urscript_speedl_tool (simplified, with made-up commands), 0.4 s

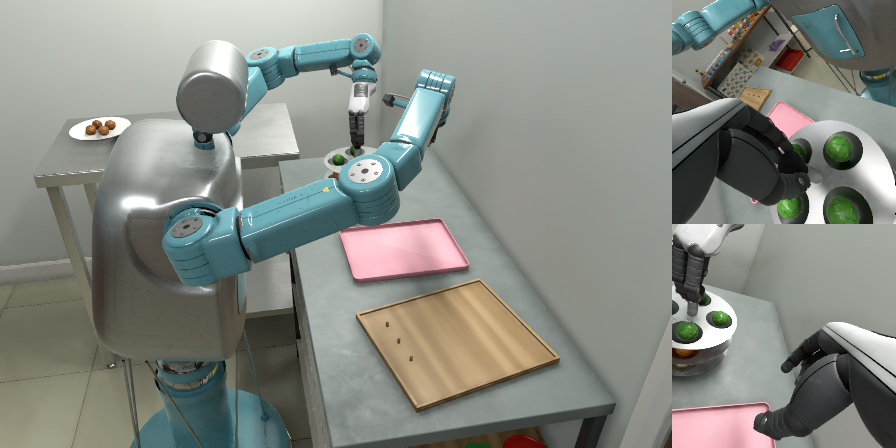R 179 561 1178, -19 98 9, 43 0 90, 37, tips 15 11 125, 15 82 125, 6 43 74. L 44 602 1360, 0 100 0, 9 0 100, 27, tips 19 -26 124, 20 -69 126, 3 -66 125. Base. Camera 793, -1 54 84, 100 2 0

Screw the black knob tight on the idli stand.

right: speedl(in_tool([0.000, 0.000, 0.000, 0.00, 0.00, 0.00]), a=5)
right: rq_move(156)
right: set_thumb([0.000, 0.000, 0.000])
right: set_index([0.000, 0.000, 0.000])
right: set_middle([0.000, 0.000, 0.000])
left: speedl(in_tool([0.002, 0.008, -0.050, 0.00, 0.02, -0.03]), a=5)
left: rq_move(106)
left: set_thumb([-0.008, 0.039, 0.000])
left: set_index([0.003, -0.034, -0.001])
left: set_middle([0.002, -0.046, 0.000])
set_base([0.000, 0.000, 0.000])
